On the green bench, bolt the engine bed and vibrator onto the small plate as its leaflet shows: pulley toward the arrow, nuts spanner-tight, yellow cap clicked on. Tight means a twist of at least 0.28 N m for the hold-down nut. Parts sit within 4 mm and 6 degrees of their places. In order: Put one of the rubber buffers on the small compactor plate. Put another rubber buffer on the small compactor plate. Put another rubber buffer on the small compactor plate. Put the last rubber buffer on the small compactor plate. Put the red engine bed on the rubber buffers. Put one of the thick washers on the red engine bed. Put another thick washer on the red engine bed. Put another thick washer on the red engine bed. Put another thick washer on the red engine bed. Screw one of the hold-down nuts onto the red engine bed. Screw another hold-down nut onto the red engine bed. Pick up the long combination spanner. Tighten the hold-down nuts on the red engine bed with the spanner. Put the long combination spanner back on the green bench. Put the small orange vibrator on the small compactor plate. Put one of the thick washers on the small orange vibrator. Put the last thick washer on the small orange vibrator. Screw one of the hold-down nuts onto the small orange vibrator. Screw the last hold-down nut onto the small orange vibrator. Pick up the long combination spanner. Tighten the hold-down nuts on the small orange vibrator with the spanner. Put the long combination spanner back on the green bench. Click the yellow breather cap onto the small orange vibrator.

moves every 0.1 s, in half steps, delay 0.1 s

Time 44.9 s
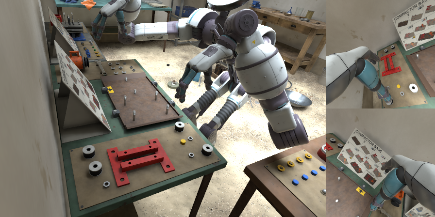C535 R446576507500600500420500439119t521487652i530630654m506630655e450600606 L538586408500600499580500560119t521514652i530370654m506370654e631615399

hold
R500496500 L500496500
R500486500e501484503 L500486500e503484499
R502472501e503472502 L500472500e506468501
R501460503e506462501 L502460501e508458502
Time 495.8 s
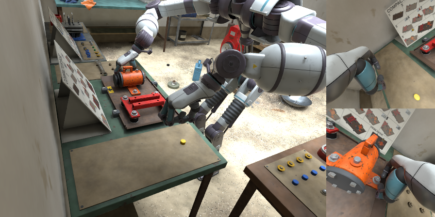C535 R458646534500600500409500459010t524536633i526580636m509554592e492570659 L524607385500600500593501537010t524463633i526420635m509446593e662541380

R539500463t503503499
R534500501t505505498e503500504
R519502540t502502499e516480537
R485500551t500501500e518472542
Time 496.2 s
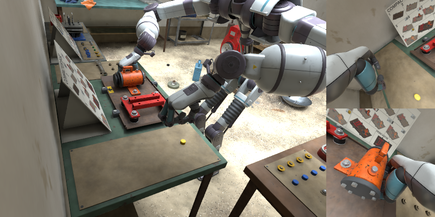C535 R463646527500600501409500458011t524536633i526580635m509554592e490573654 L524608384500600500593500537010t524463633i526420635m509446593e662541380

R462502538t499499500
R464500496i500495498
R480500459
R514500451i500499500
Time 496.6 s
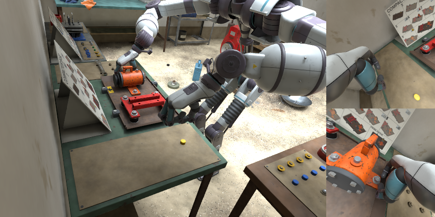C535 R458646533500600500409500459010t524536633i526580635m509554592e492570659 L524607385500600500593501537010t524463633i526420635m509446593e662541380

R537498463t503503499i500501500
R535500499t505504498
R520502539t502502500
R486500549t500501500e518472542
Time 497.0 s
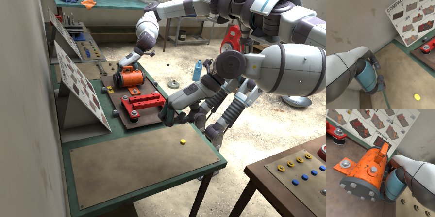C535 R463646527500600501409500458011t524536633i526580635m509554592e490573654 L524608384500600500593500537010t524463633i526420635m509446593e662541380

R460502539
R464502498t499500500i500495499
R481500460i500498500
R513500448
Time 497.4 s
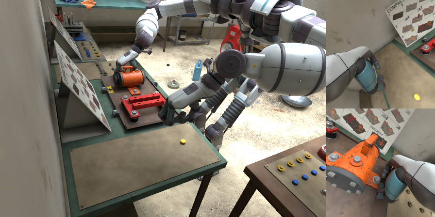C535 R458646534500600500409500459010t524537633i526581635m509554592e492570659 L524607385500600500593501537010t524463633i526420635m509446593e662541380

R536498461t504503499
R521500491t505504498
R499502522e505486519
R490500526t500501500
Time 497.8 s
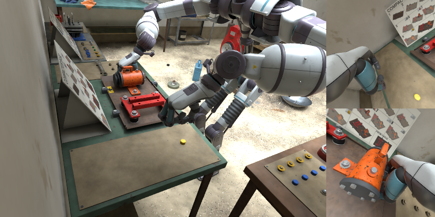C535 R462646526500600501409500459011t524536633i526580635m509554592e490574653 L524608384500600500593500537010t524463633i526420635m509446593e662541380

R494498515t499500500
hold
hold
hold
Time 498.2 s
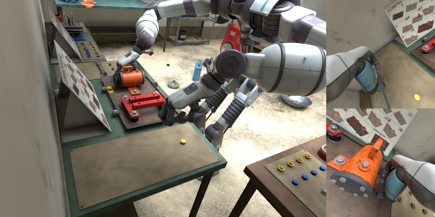C535 R461646531500600500409500459010t524537633i526580635m509554592e491571656 L524607385500600500593501537010t524463633i526420635m509446593e662541380

hold
R508500482
R517500470
R520500497500498500500
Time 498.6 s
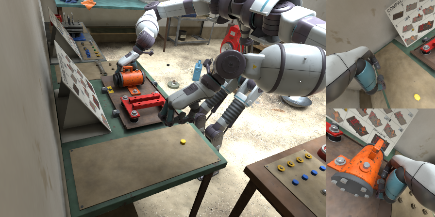C535 R461645529500600500409500459010t524536633i526580635m509554592e490572655 L524607385500600500593501537010t524463633i526420635m509446593e662541380

R512500536
R486500549
R461502540
R463502500e492492493
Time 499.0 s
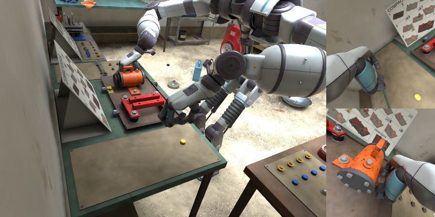C535 R462645532500600501409500458012t524536633i526584636m509554592e492571659 L524608384500600500593500537010t524463633i526420635m509446593e662541380

R480500459e478510462
R513502448e480520459
R538500462t504502499
R534500501t505503498
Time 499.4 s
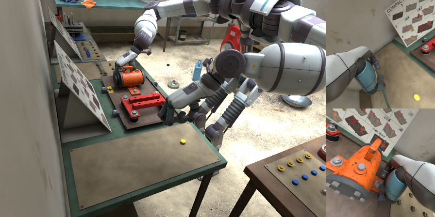C535 R459646529501600500409501458013t520534635i526580635m509554592e490571655 L524607385500600500593501537010t524463633i526420635m509446593e662541380

R520500539
R486500549
R461502540t500500501i500497499
R463502500
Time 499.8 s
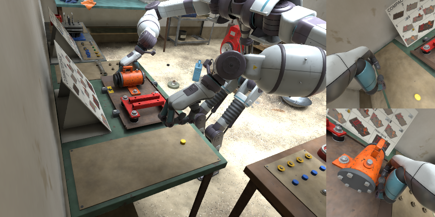C535 R462645532500600500409500458012t525536633i526583636m509554592e492571659 L524607384500600500593500537010t524463633i526420635m509446593e662541380

R480500459e477510464
R513500448
R539500463t503504499
R536500502t503505498
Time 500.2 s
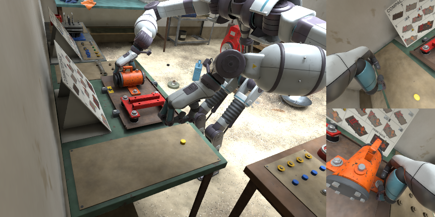C535 R459646529501600500409501458014t522532635i526580635m509554592e490572655 L524607385500600500593500537010t524463633i526420635m509446593e662541380

R519500540
R485500551t500500499
R460502539
R464502498e492492493
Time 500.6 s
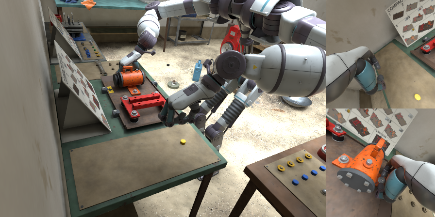C535 R462645532500600500409500458011t525537633i526583636m509554592e492571659 L524607384500600500593501537010t524463633i526420635m509446593e662541380

R480500459e478510462
R515500449e480520459
R539500460t504502500e488520473
R538500494t508503499
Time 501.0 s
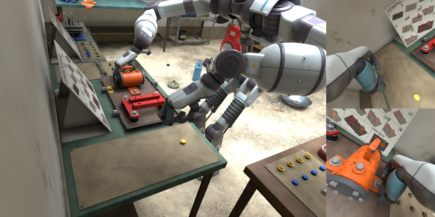C535 R459646530501600501409501458013t518534634i526580635m509554592e490571656 L524607385500600500593500537010t524463633i526420635m509446593e661541380

R521502537t502501500
R486498549
R461502540
R462502502i500495498
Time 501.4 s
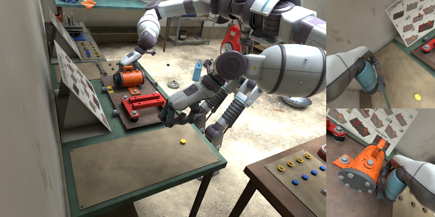C535 R462645532500600500410500457012t525536633i526584636m509554592e492571658 L524608384500600500593500537010t524463633i526420635m509446593e662541380

R480500459i500499500
R513500448e478518458
R539500463e488514473
R538500498t507504498e503504502
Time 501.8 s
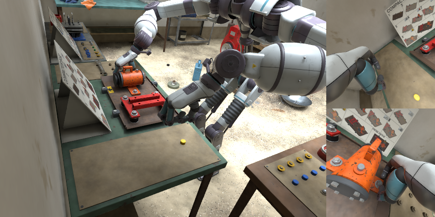C535 R459646529501600500409501458014t519533635i526580635m509554592e490572655 L524607385500600500593500537010t524463633i526420635m509446593e662541380

R520502539t502502499e519488536
R486500549t500501500e520478541
R464502539t499500500e512480527
R476502510i500495498e500494504
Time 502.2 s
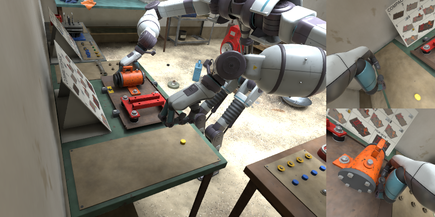C535 R462645532500600500410500457012t525537633i526584637m509554592e492570658 L524608384500600500593500537010t524463633i526420635m509446593e662541380

R501500478e490510481
R509498473e489512478
R506500485
hold
